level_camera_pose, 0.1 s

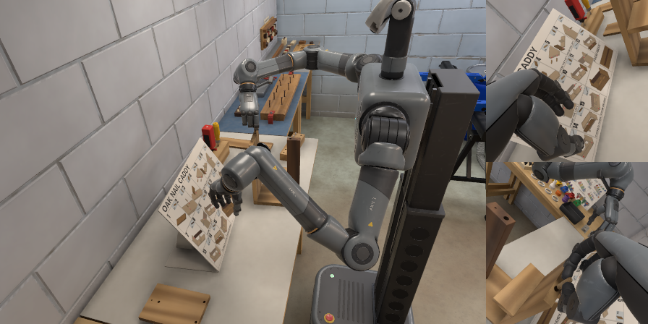R -8 589 1071, -1 100 -6, -4 -6 -100, 0, tips 17 35 107, 25 54 109, 6 45 64, -14 43 56. L -93 656 726, 0 100 0, 56 0 -83, 41, tips 17 -18 123, 26 -75 125, 6 -75 125, -15 -75 121. Base. Camera 892, -5 57 82, 100 8 0
R498647518499600494496494400000t500500500i500500500m500500500r500500500 L477664432500600500556500417041t500500500i500500500m500500500r500500500 B500500500

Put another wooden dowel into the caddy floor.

R498648518498600491496491400000t501504498i499496498 Lt500501500
